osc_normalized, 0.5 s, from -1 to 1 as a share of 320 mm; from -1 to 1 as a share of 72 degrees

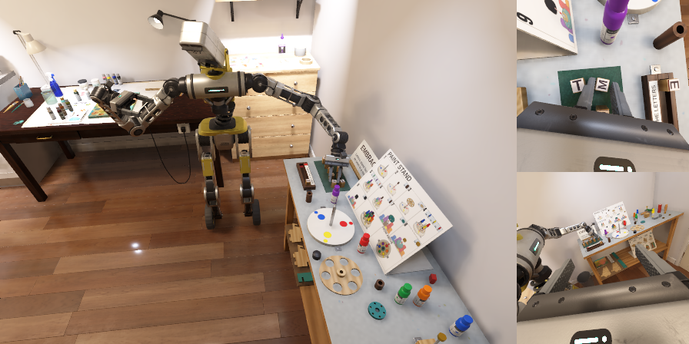R 317 -305 414, 31 93 -19, 95 -32 -3, 110. L 474 546 42, 50 -15 -85, -30 -95 0, 28. Base. Camera 1468 98 983, -76 6 -65, 9 100 -2

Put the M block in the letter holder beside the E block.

[0.000, 0.000, 0.000, 0.000, 0.000, 0.000, -1.00, 0.000, 0.000, -0.020, 0.000, 0.000, 0.000, 0.49, 0.000, 0.000, 0.000]
